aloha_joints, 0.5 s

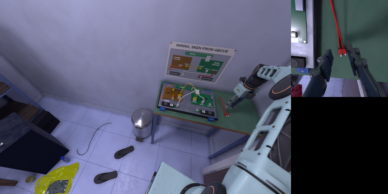R joints 14 64 12 56 -12 62 -39, 674 -94 87, -3 0 -100, 60 -80 -2, 32. Torso joints 429. Base. Camera -14 173 739, 54 32 -78, 51 -86 0
[0.241, 1.122, 0.208, 0.982, -0.213, 1.085, -0.683, 0.23, 0.429, 0.000, 0.000, 0.000]

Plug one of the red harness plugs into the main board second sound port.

[0.219, 1.171, 0.189, 0.932, -0.225, 1.087, -0.664, 0.23, 0.429, 0.000, 0.000, 0.000]
